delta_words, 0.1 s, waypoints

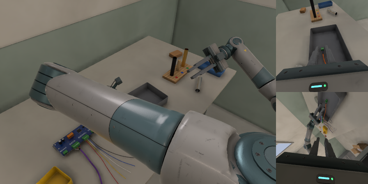R 261 510 696, -82 29 -49, 54 65 -53, 23. L -3 703 718, 57 63 53, 68 0 -73, 27. Camera 759, 2 67 74, 100 -3 0

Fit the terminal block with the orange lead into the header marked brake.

R up 1 tipaway 0 L right 6 down 17 away 6 tipaway 0
